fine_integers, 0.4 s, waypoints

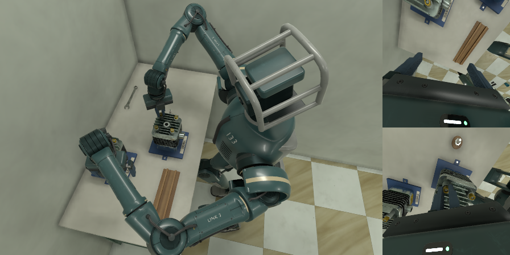R 379 -176 197, 0 0 -100, -95 -32 0, 12. L 510 132 277, 0 0 -100, -100 1 0, 110. Base. Camera 271 432 1016, -3 -54 -84, -100 3 1
37914,-17607,19670,25477,-18332,-64,1228,51017,13212,27692,-22066,22332,-77,11000,0,0,0

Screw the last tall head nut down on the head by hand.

37905,-17517,19683,23651,-20654,-67,849,51026,13214,27699,-22063,22334,-82,11000,3,18,-2
